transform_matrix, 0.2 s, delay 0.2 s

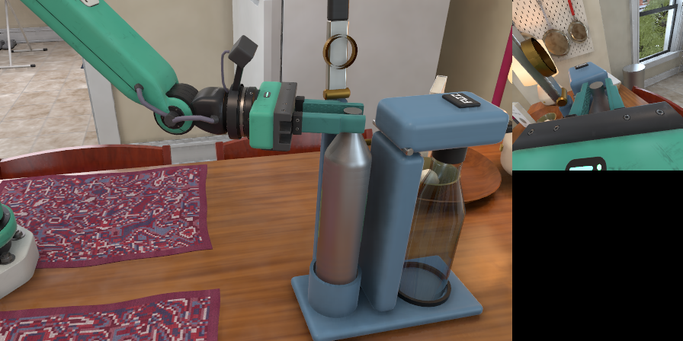R 536 253 1072, 90 43 0, 43 -90 0, 29. Camera 719 -241 1288, -48 73 -49, 84 55 -1
matrix: 0.001 0.427 0.904 0.536 0.001 -0.904 0.427 0.253 1.000 0.000 -0.001 1.072; gripper: 0.029

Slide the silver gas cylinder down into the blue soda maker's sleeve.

matrix: 0.006 0.427 0.904 0.526 0.003 -0.904 0.427 0.249 1.000 0.000 -0.006 1.066
